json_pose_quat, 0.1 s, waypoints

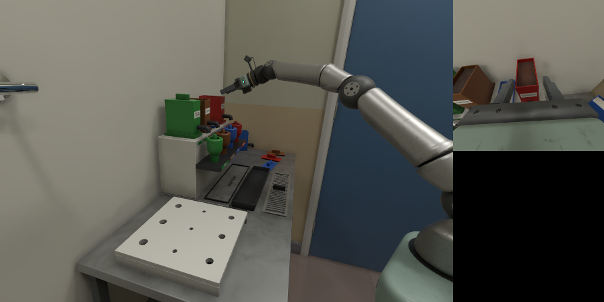R 878 30 384, 77 47 -43, 52 -86 -2, 62. Base. Camera 80 697 437, 72 -62 -31, -64 -77 3
{"arm": {"position": [0.878, 0.030, 0.384], "rotation": [0.151, -0.816, -0.222, -0.511], "gripper": 0.062}, "base": [0.000, 0.000, 0.000]}

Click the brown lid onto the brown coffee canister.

{"arm": {"position": [0.845, -0.025, 0.376], "rotation": [0.144, -0.831, -0.191, -0.503]}}
